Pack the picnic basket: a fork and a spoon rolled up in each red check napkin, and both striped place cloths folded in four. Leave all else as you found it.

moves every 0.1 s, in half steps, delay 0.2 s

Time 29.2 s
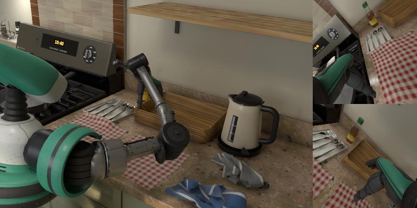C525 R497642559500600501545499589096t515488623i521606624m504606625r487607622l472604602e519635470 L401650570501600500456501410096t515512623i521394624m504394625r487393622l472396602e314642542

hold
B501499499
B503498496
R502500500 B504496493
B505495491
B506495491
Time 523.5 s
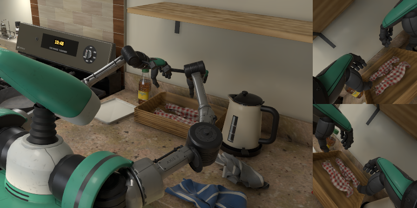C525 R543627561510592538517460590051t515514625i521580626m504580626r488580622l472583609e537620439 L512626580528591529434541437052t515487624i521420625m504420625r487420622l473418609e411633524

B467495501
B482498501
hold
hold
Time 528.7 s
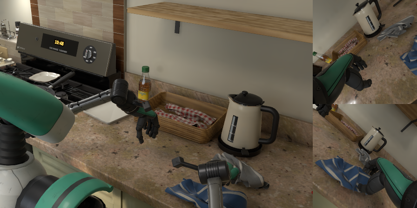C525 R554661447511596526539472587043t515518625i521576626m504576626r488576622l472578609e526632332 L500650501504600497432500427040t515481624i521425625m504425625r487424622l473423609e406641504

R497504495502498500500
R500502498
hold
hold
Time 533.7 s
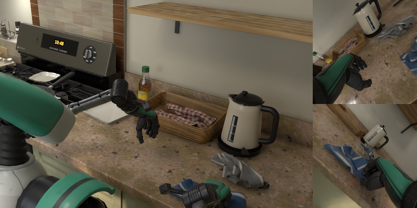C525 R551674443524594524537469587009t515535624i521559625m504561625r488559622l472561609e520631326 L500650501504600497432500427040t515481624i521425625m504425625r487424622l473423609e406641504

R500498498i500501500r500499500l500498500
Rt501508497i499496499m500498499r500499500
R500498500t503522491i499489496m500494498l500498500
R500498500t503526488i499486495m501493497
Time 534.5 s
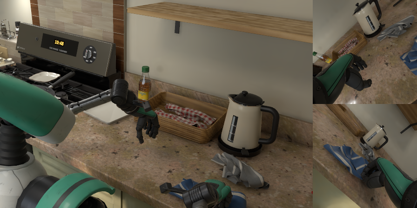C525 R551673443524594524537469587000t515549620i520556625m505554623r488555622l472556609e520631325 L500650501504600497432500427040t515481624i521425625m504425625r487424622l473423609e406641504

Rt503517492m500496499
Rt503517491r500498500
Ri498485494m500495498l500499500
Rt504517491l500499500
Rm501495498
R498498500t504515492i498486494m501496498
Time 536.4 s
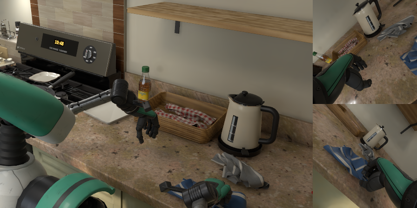C525 R551672443524594524537469587019t515530625i521564626m504564625r488565622l472567609e520631326 L500650501504600497432500427040t515481624i521425625m504425625r487424622l473423609e406641504

hold
hold
R498498500t500497500i500503500m500503500r500503500l500503500
hold
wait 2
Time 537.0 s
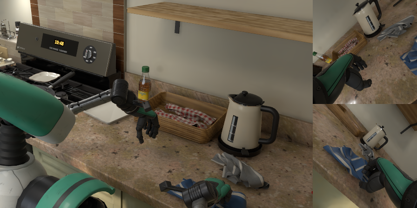C525 R551672443524594524537469587027t515526625i521568626m504568625r488569622l472570609e520631326 L500650501504600497432500427040t515481624i521425625m504425625r487424622l473423609e406641504

R500500500t501498500i500502500m500502500r500502500l500502500
R500502502
R500506502
R500508502t500499500
R503510504r500499500
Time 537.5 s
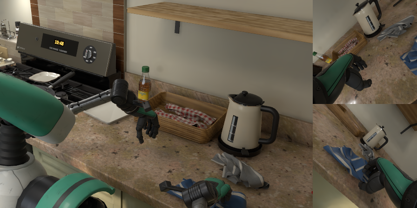C525 R551672444524594524537469587033t515523625i521571626m504571625r488572622l472573609e521631326 L500650501504600497432500427040t515481624i521425625m504425625r487424622l473423609e406641504

R503512504
R501510504t500504499i500497499m500499499r500494500l500495500
R501506504t500508498i500495499m500498499r500493500l500493500
R503502504t500504500i500495500m500495500r500497500l501496500
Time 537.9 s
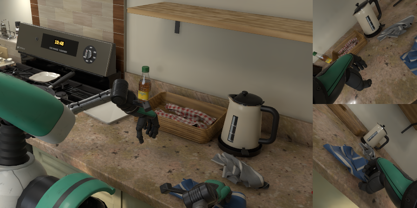C525 R552675444524594524537469587033t515523625i521571626m504571625r488571622l472573609e521631327 L500650501504600497432500427040t515481624i521425625m504425625r487424622l473423609e406641504

Rt500507499i500496500m500498500r500498500l501498500
R502498502t500498501i500499500r500499500l500499500
R502498502t500499500m500499500r500498500l500498500
R502498502t501508498i500494499m500497500r500496500l500496500
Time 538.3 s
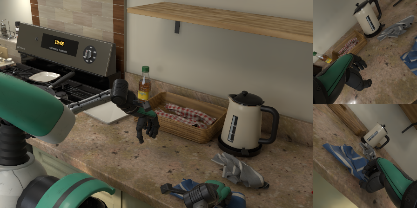C525 R552675445524594524537469587021t515530623i521566625m504567625r488566622l473568609e522631328 L500650501504600497432500427040t515481624i521425625m504425625r487424622l473423609e406641504

Rt502521493i499488496m500494498
Rt503528489i499485495m500492497l500497500
Rt499492503i500504502m500501501r500501500l500501500
Rt499496502i500501501m500501501r500498500l500498500
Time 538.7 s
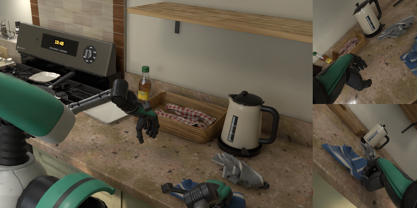C525 R552675445524594524537469587003t517542620i521557623m504563624r488562622l473564609e522631328 L500650501504600497432500427040t515481624i521425625m504425625r487424622l473423609e406641504

Rt501505498i500494498m500498500r500497500l500497500
Rt501511496i500492498r500496500l500496500
Rt500504499i500497500m500498500
Rt500498502i500500501r500498500
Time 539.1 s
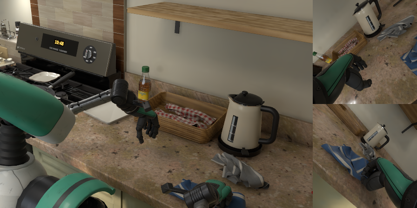C525 R552675445524594524537469587001t516543620i521556623m504561624r488560622l472561609e522631328 L500650501504600497432500427040t515481624i521425625m504425625r487424622l473423609e406641504

Rt500496502m500501501r500498500l500498500
Rt500496502i500501500r500498500
Rt500496502r500498500l500498500
Rt500496502i500501501
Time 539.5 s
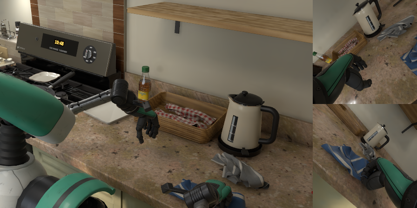C525 R552675445524594524537469587003t516541622i521557624m504560624r488557622l472559609e522631328 L500650501504600497432500427040t515481624i521425625m504425625r487424622l473423609e406641504

Ri500501501
Rr500499500l500499500
Rm500499501r500498500l500498500
Rt500499500r500499500l500499500
Rt500498500i500501500m500500501r500502500l500503500
R500500502t500496500i500503500m500502500r500507500l500506500
Rt500496500i500504500r500507499l500508500
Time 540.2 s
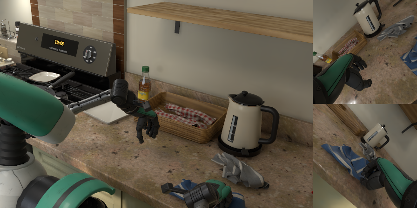C525 R552675445524594524537469587008t515536624i521558625m504560625r488554622l472556609e522631328 L500650501504600497432500427040t515481624i521425625m504425625r487424622l473423609e406641504

Rm500502500r500506500
Rr500503500
Rt500501500i500500501m500499500r500501500l500500499
Ri500499500m500499500r500499500l500499500
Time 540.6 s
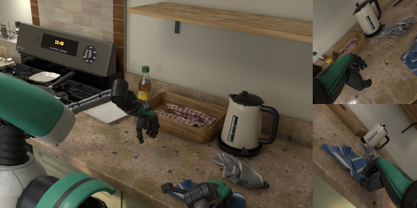C525 R553675446524594524537469587015t515532624i521562625m504562625r488562622l472564609e523631328 L500650501504600497432500427040t515481624i521425625m504425625r487424622l473423609e406641504

Rt500502500i500497500m500497500r500497500l500498500
R500498502t500504499i500498499m500499499r500494500l500494500
Rt499500500i500499500m500499500r500499500l500498500
Rt500503500i500498500m500499500r500497500l500496500
Rt501512496i500493498m500496499r500496500l500497500
Rt503523491i499488495m500493497l500496500
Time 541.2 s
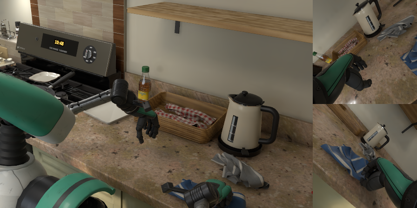C525 R553675446524594524537469587010t515535624i521559625m504560625r488558622l472560609e523631328 L500650501504600497432500427040t515481624i521425625m504425625r487424622l473423609e406641504

R500500502t503524489i499487495m500492497r500497500
hold
Rt503519490i500488495r500499500l500499500
R500498500t503520490i500487495m501495498r500498500l500498500
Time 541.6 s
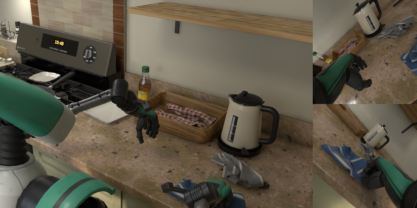C525 R553675446524594524537469587000t515544621i520555624m504555623r488555622l472556609e523631329 L500650501504600497432500427040t515481624i521425625m504425625r487424622l473423609e406641504

Rm501494498
hold
R500500502t503520490i498486494r500499500l501499500
Rt503521490m500493497r500499500
R500500500l500499500
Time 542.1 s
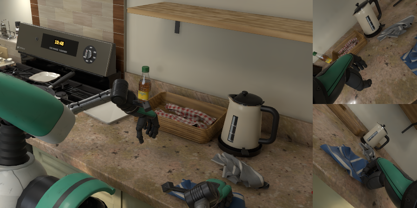C525 R553675446524594524537469587000t516545621i522555624m505555624r488552622l472554609e523631329 L500650501504600497432500427040t515481624i521425625m504425625r487424622l473423609e406641504

Ri499485494r500499500
Rl500499500
hold
Rt503521489r500499500
R500498500
R500494500
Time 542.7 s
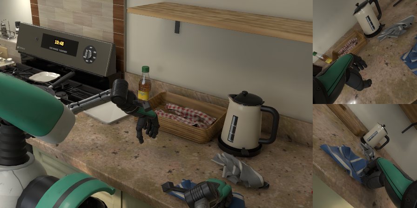C525 R553675446524594524537469587000t515545621i521555625m504555624r488551622l473553609e523631329 L500650501504600497432500427040t515481624i521425625m504425625r487424622l473423609e406641504

R500488500
R500484502
R500480502
R500478502
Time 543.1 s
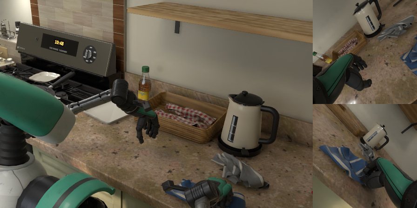C525 R553673446524594524538469587000t515545621i521555625m504555624r488550622l473553609e523631329 L500650501504600497432500427040t515481624i521425625m504425625r487424622l473423609e406641504

R500478502
R500478502
R500478502
R502480500
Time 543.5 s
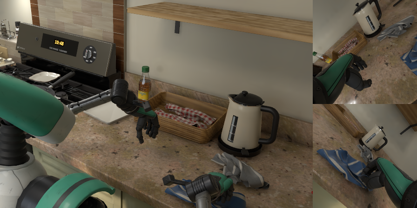C525 R553669447524594524538469587000t515545621i521555625m504554624r488550622l473553609e524631329 L500650501504600497432500427040t515481624i521425625m504425625r487424622l473423609e406641504

R502480502e502506502
R500484502e502506502
R500490500e503506505
R500494500e500500502
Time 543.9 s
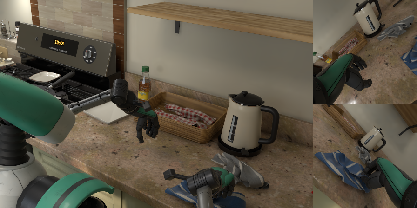C525 R553665447524594524537468587000t515545621i521555625m504554624r488550622l473553609e524631329 L500650501504600497432500427040t515481624i521425625m504425625r487424622l473423609e406641504

R500494500500500500500e500496500
Re500500500
hold
hold
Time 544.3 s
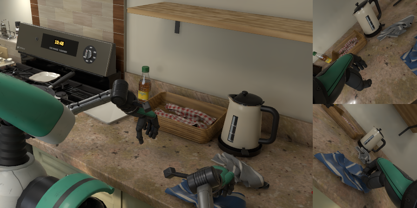C525 R553664447523594524538469587000t515545621i521555625m504554624r488550622l473553609e524632330 L500650501504600497432500427040t515481624i521425625m504425625r487424622l473423609e406642504

hold
R500494502 L496498501
R501486504 L491496504500502498500t500501500i500499500m500499500
R500470508502500502500 L482494510499506496500
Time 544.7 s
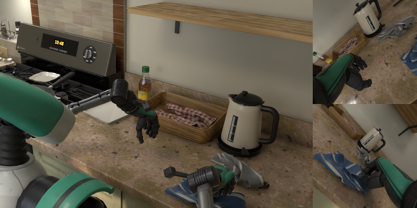C525 R553664447523594524538469587000t515545621i521555625m504554624r488550622l473553609e524632330 L500650501504600497432500427040t515481624i521425625m504425625r487424622l473423609e407641504

R499456515 L475490515501508494500t500502500i500498500r500499500l500499500
R500444518504500501500 L468488521500508492500i500499500m500499500
R500438518504500501500 L462488524500510492500t500502500i500498500m500498500r500498500l500498500
R500436520504500501500 L462486524500512490500i500499500
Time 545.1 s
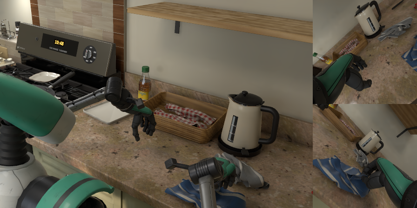C525 R554657449523594525538468587000t515545621i521555625m504554624r488550622l473553609e526632332 L496648504507600497429503430043t515482624i521424625m504424625r487424622l473422609e402642505

R500434520504500501500 L462486522500512490500t500502500i500498500m500498500r500498500l500498500
R502434520504502501500 L462486522498512490500
R502434520504502501500 L460486523498512490500t500502500i500498500m500498500r500498500l500498500e446506507
R498434521506500501500 L462486524500510490500m500499500
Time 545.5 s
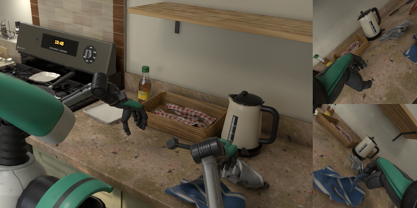C525 R554641454522593528539465585000t515545621i521555625m504554624r488550622l473553609e531631339 L488645509515599495423509437047t515484624i521422625m504422625r487422622l473420609e389646509

R496434521506500501500 L464486524500510492500t500502500i500498500m500498500r500498500l500498500
R491434524506502501500 L466488521498512492500i500499500m500499500
R486434529506502499500 L467490519498512490500t500502500i500499500m500499500r500498500l500498500
R480436533508502498500e518484547 L469492519498512488500i500499500m500499500
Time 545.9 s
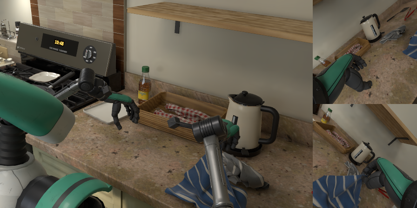C525 R553629458521593532539462584000t515545621i521555625m504554624r488550622l473553609e534630344 L481643514521598494419514443050t515486624i521420625m504420625r487420622l473418609e381647509

R476434532508502498500m500493497e516480546 L471492518496514489500t500502500i500498500m500498500
R476434532508502498500e514476546 L473492516496514491500e479504496
R476434532509500496500 L473494516498512490500t500502500i500498500r500498500l500499500
R476436533509500496500t503522489l500499500 L473494518498512488500m500499500
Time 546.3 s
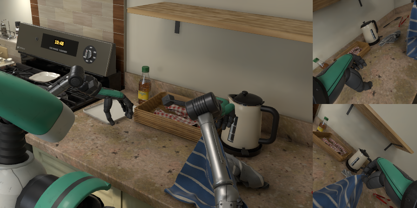C525 R549614465522591536540458581000t515545621i521555625m504554624r488550622l473553609e538626354 L475641518528595489415519451054t515487624i521419625m504419625r487418622l473416609e372650508

R474434534508502498500 L473490518496512489500t500502500m500498500l500498500
R474434534508502498500i499484494 L471492518496512491500i500499500
R474432532508502498500r500499500 L471494518496512491500i500498500r500499500
R474436532508502498500m501493497 L475494515496512491500
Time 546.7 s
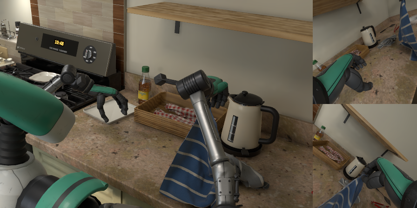C525 R544601473524588541540452578000t515546621i521555625m503553624r488550622l473552609e540621365 L469639521534593484413525458057t515489624i521418625m504417625r487417622l473414609e366653507

R474438532509500496500l500499500 L477494515496512491500t500501500m500499500r500499500l500499500
R472442532509500496500t503521489i496484493m501493497r500499500 L480496514498510492500
R468444531509500496500 L484496511498508492500
R465448530509502496500 L487498507496506493500
